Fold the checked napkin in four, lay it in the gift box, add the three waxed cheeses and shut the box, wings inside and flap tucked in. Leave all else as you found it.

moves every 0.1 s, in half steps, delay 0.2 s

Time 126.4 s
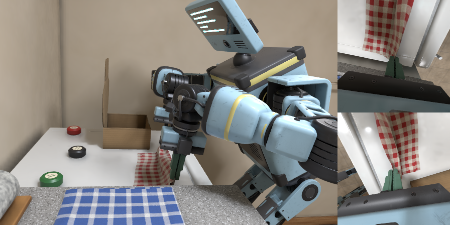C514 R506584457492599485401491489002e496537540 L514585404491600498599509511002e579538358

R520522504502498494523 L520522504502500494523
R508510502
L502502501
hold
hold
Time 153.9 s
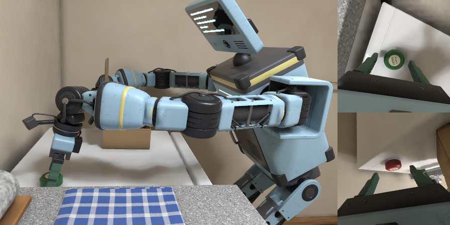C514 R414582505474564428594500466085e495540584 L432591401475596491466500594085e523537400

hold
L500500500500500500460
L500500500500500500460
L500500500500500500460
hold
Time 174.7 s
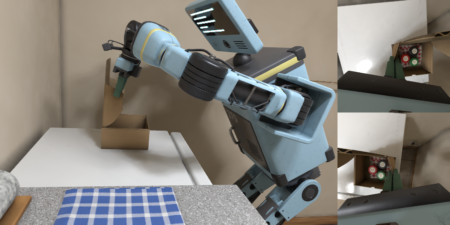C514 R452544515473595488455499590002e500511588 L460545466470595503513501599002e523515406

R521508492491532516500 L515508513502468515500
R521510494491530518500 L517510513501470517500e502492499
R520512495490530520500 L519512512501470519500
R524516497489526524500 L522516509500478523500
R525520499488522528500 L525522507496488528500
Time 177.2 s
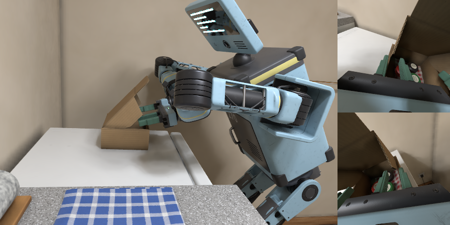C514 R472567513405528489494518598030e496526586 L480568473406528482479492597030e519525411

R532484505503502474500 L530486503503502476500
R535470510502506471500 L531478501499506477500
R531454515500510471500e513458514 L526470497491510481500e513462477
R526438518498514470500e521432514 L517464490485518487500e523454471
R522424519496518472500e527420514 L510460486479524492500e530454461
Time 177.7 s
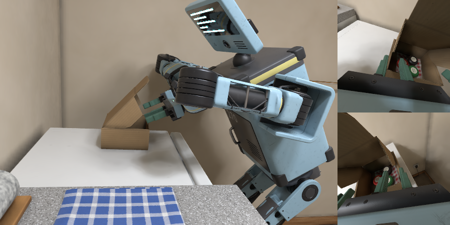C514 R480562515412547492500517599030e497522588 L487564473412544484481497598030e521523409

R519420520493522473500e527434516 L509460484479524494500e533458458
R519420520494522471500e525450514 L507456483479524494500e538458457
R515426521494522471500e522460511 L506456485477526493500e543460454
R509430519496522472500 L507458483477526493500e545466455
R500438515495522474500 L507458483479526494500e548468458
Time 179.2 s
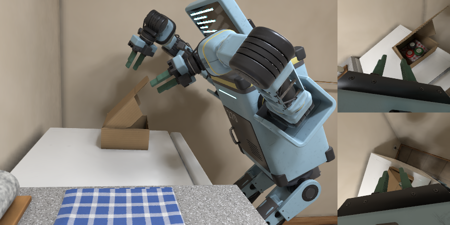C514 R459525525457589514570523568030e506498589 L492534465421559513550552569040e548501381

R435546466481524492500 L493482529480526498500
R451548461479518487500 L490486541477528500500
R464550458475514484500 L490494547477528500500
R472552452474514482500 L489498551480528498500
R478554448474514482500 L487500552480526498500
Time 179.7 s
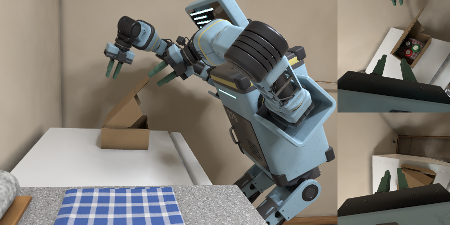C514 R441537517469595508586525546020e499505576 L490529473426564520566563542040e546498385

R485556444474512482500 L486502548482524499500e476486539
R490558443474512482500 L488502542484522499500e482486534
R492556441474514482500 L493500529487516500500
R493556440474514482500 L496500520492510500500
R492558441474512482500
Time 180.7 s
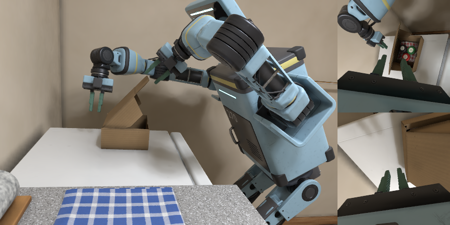C514 R434566489498595468598508516020e493527556 L486529487433570525573567510040e538494397

R513538504500500492500
R516518503502498492500
R510506501
R502502501501500498500
R499500502
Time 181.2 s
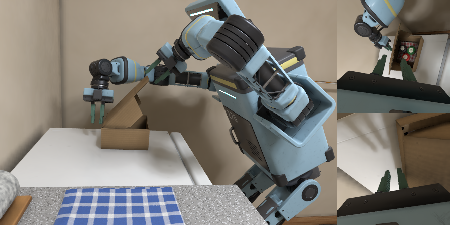C514 R437577487504594466599501514020e492534557 L487529487433569525573567510040e538495397

hold
hold
R500500500 L493506502
L486516506
L474526509
L468532511
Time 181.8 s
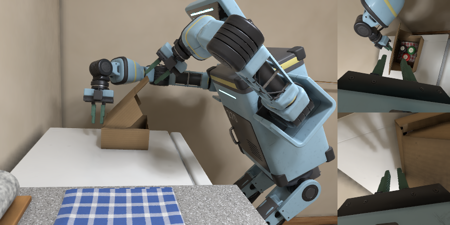C514 R437577487505594466599500514020e492534556 L486530488433569525573567510040e537495398

L472530511
L481520507
L491510502
hold
L500500500
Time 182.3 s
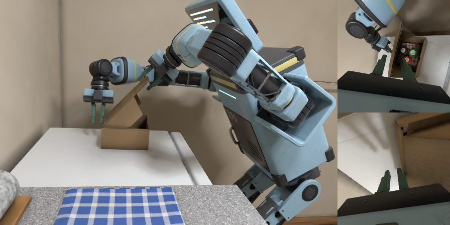C514 R437578487505594466599500514020e492534556 L479537490433570525573567510040e533499401

L500500500500500500460
hold
hold
hold
hold
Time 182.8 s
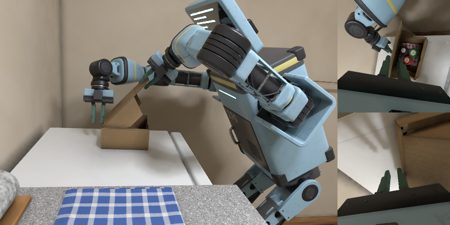C514 R437577487505594466599500514020e492534556 L479537490433569525573567510013e533499401

hold
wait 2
L502502501499500504500
L504504501497500510500
L506510500497500518500
L510514501495500524500e499498502
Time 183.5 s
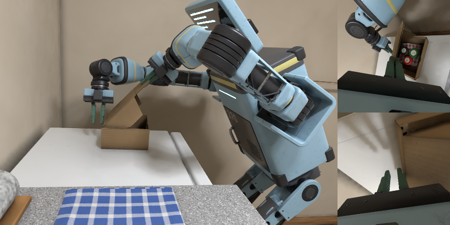C514 R437577487505594466599500514020e492534556 L479537490432569525572568510002e533499401

L510518501493500529500e496498505
L510520501494500534500e491506510
L510522501494500534500e485514514
L510522501494498534500e481514522
L510520503494498536500
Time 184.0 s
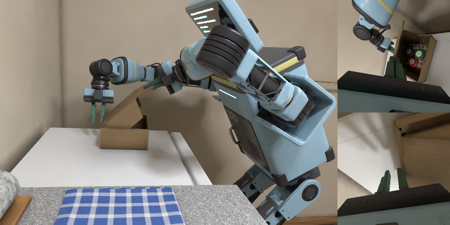C514 R437578487505594466599500514020e492534556 L482541491416549524551585507002e532500401

L508516502493500538500
L500510500494500536500
L492504500494500534500
L486498498494500536500e485512523
L484496497494500536500
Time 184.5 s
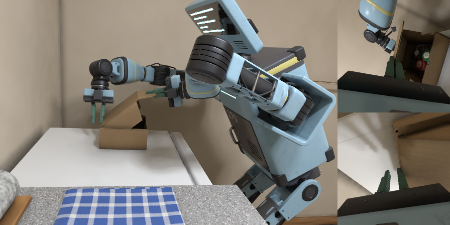C514 R437577487505594466599500514020e492534556 L484546491404520522521598503002e526505407

L482498497494498536500
L484502497494498536500
L488504499494498534500
L490506499495498532500e483532522
L492508500493498531500e484542512
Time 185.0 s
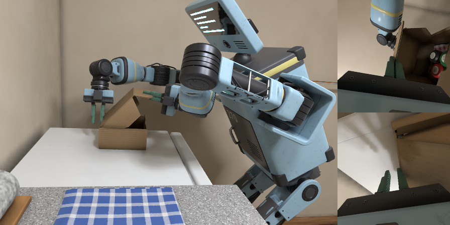C514 R437578487504594466599501514020e492534556 L481545490403491522491600499002e522510413

L492508500494500527500e488550499
L494508498496500520500e492538498
L496506499497500512514e495528496
hold
hold
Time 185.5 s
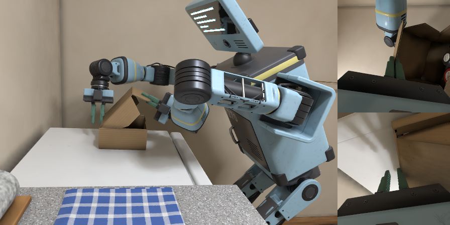C514 R437577487504594466599501514020e493533556 L479547490409465523463593496002e519520415

hold
hold
L496502499501500496500
L494506498501498490506e503512484
L494512498504498480500e505526474
L494516498504500472513e509528469
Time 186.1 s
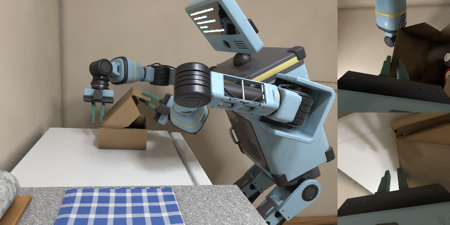C514 R437577487505594466599500514020e492534556 L479547490409465523463593495017e519522414

L494520500505500468500e508518473
L496522501506500464506e507506477
L496526499505500462500e508496481
L498528499505500462508e507492483
L500524500505500462500e508494488
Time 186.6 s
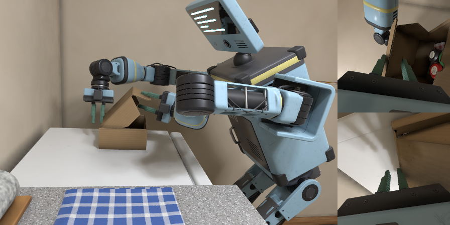C514 R437577487504594466599500514019e492534556 L478551490403489521488599499043e520527408

L504524501505500462500e507492483
L506520502505500462500e507484490
L506518502505500462507
L508514502507500462500
L510518501507500462500
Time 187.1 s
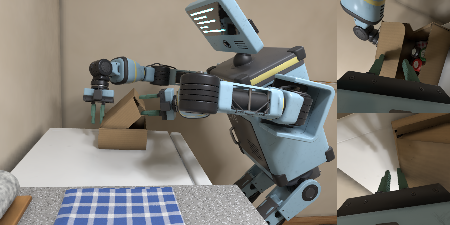C514 R437577487504594466599500514019e493534556 L479557490405521521522597503051e522525404

L512522501505500462500
L514530502504500464500
L516540503504500472500e501504498
L516550503504500480500e498514499
L512548501501500488500
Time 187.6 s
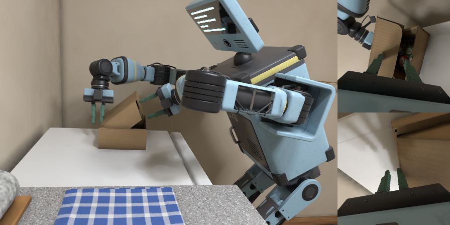C514 R437577487504594466599500514019e493533556 L483562491417550523553584507058e524524401

L506544500
L502542501
L498540499
L496536499
L494530498
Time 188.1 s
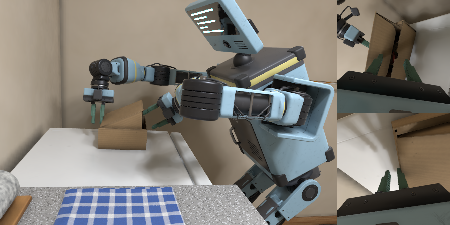C514 R437577487504594466599500514019e492534556 L487572491422557525560579508058e523529402

L494518498
hold
L494504498
hold
R500502500500500500500 L496502499
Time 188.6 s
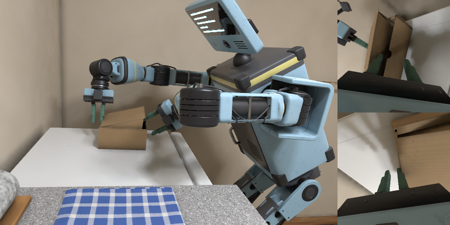C514 R437577487504594466599500514019e492534556 L487578491422557525561579508058e523533402

R492500498499500504500 L504502501
R484496497500500508500 L512504501
R478478496499500512500 L514502502
R480454496498500514500 L512502503e496492505
R502432501499500510500 Le498494508
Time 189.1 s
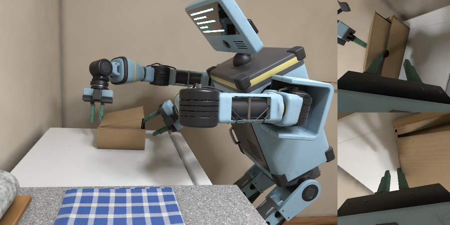C514 R435577487501594466599504514020e492534556 L489579491422558524561579508058e522534402

R529422507499500502500 L502500501
R566436511500500494500
R594458515501500488500e502480565
R603480518502500486500
R599490519501500488500 L500500500
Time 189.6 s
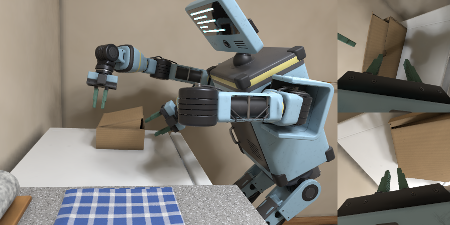C514 R441561488497594465599509514020e493526563 L490579492422558524561579508058e522533403

R585512515 L505498497499500496500
R568524510 L508490494501500490500
R552536507501498496500 L512484493503500484500
R538542505e502514521 L515480492504500480500
R522546502 L518478489504500480500
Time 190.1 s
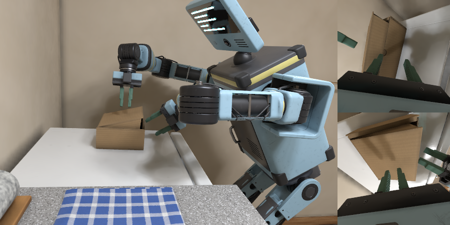C514 R465560492503594466599502514020e494527578 L491578491424560524564577508058e523531402

R512546503 L518478489504500480500
R506538502 L510486495502500486500
R504534501
R502520501 L500500500
hold
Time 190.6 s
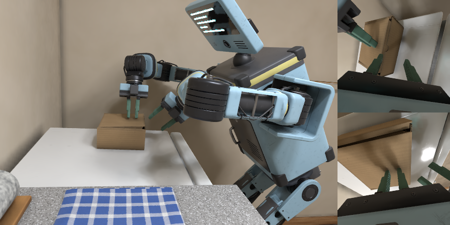C514 R470571492504594466599501514020e494532582 L495573489435572526576565510058e526527397

hold
R500496500 L498496491500500500522
R500486500 L498488479
R500466500 L495478459
R500450500500500500540 L495468440
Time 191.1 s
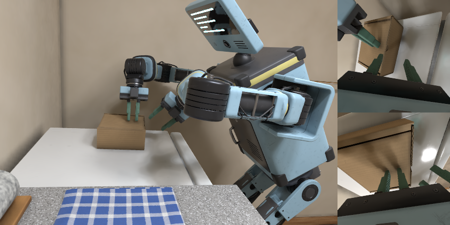C514 R471573492504594467599501514020e494533582 L495573488436572526576564510064e526527397

R493440496500502500540e501488496 L493460425e563476429
R485432494500502500540e499464481 L491456416e574478426
R476432489501500498539e498454472 L489456416e577488429
R469430485e500456465 L491456416e578490441
R468442487 L491460422e573494449
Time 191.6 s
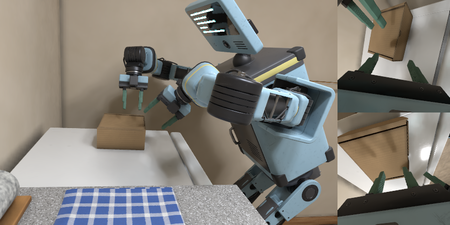C514 R469559492504594466599500514056e494527580 L493564471435572526576564510080e540522380

R474452490 L492466435e561496462
R481468492 L495476453
R489480495499500502500 L496484472
R494490498 L498494487
hold
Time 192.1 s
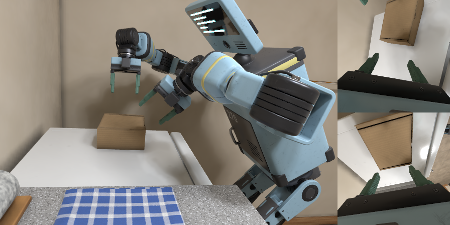C514 R462545489505594466599500514080e494518571 L491555453435572526576564510080e558521367

L500500500
hold
hold
hold
hold
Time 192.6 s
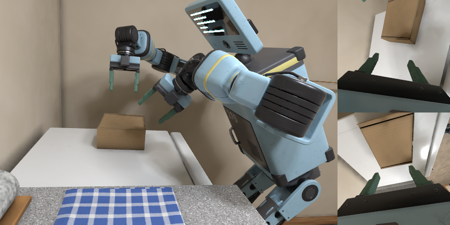C514 R461543489504594466599500514080e494517570 L490553450436572526576564510080e559521366

hold
hold
hold
hold
hold
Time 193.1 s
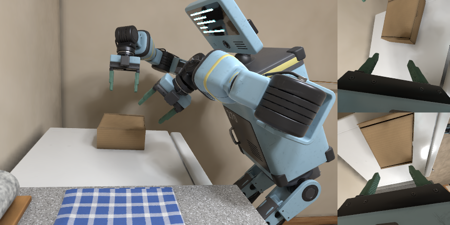C514 R461543489504594466599500514080e494517571 L490553450435572526576564510080e559521367

done
